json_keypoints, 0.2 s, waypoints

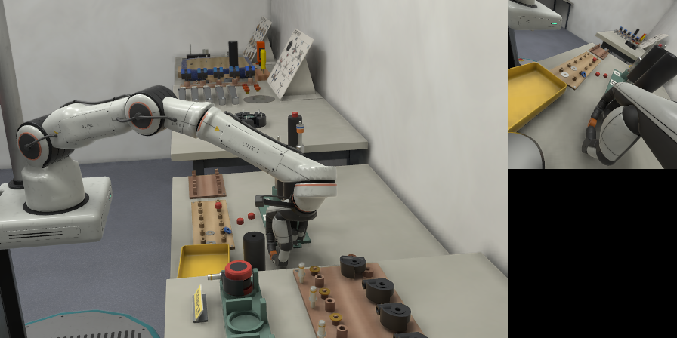R 615 -259 -1, -15 -1 -99, -8 100 0, 5, tips 25 47 154, 25 84 156, 9 61 99, -14 57 89, -30 56 80. Base. Camera 425 -1483 701, 11 93 -35, 99 -13 -3
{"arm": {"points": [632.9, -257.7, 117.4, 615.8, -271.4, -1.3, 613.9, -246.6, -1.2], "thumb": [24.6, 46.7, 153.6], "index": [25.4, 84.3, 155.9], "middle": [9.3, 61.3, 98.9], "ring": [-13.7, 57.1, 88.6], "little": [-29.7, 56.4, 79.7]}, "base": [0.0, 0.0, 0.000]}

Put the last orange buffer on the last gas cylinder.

{"arm": {"points": [632.9, -257.8, 117.4, 615.7, -269.0, -1.3, 614.2, -249.1, -1.3], "thumb": [25.4, 52.2, 151.7], "index": [26.4, 78.7, 153.8], "middle": [9.3, 61.2, 95.0], "ring": [-13.7, 57.5, 84.6], "little": [-29.3, 57.2, 76.6]}}
